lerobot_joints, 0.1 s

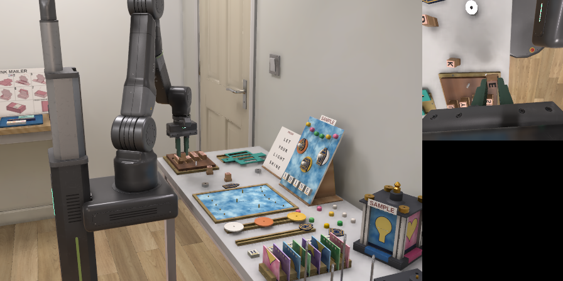R joints -54 26 124 0 30 -39, 279 190 92, 0 0 -100, -100 -6 0, 19. Torso joints 463. Base. Camera -217 -1478 653, 33 90 -28, 94 -35 -1
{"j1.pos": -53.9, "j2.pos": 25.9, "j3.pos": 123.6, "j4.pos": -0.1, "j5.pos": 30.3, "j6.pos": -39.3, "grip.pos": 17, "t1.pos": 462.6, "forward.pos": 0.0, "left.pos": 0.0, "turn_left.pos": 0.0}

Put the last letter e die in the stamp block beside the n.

{"j1.pos": -58.8, "j2.pos": 28.8, "j3.pos": 116.8, "j4.pos": -0.1, "j5.pos": 34.3, "j6.pos": -32.8, "grip.pos": 0, "t1.pos": 462.6, "forward.pos": 0.1, "left.pos": 0.0, "turn_left.pos": 0.0}
